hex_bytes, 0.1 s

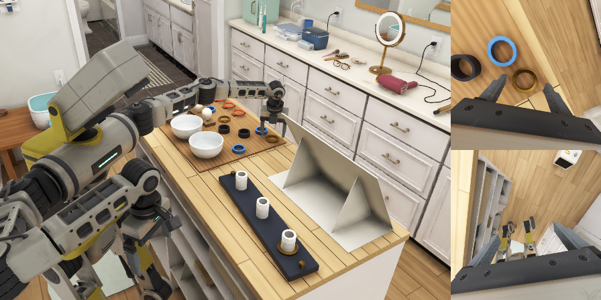R -166 670 604, 0 100 0, -44 0 -90, 110. L 203 838 1404, 2 99 11, 97 0 -24, 78. Base. Camera 881, 0 55 83, 100 0 0

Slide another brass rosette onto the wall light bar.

8008008008008008000007F880084C8008008004B2800800800
